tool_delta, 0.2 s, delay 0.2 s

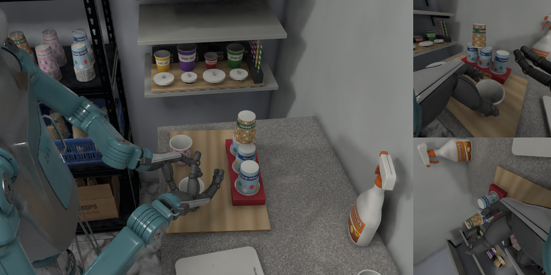R 10 677 647, 34 -42 84, 54 82 19, 88, tips 15 -5 125, 21 98 126, 4 98 126. L -47 802 696, 58 73 -37, -54 0 -84, 83, tips 15 2 125, 21 -95 126, 4 -96 125. Base. Camera 1812, 0 67 74, 100 -1 0

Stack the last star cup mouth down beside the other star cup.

R500500500500500500501t500500500i500500500m500500500 L497500522499500501496t500496500i500503499m500502500
